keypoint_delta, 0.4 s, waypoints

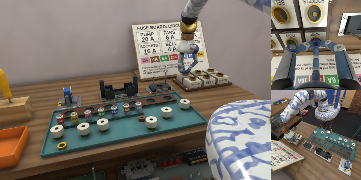R 238 302 866, -1 100 -1, -95 -1 30, 15, tips 0 -18 146, 18 10 146, -7 5 146. Base. Camera 371, -2 43 90, 100 4 0

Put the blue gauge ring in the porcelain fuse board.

R500500500496499502504499499t500499500i500500500m499500500 B500500500
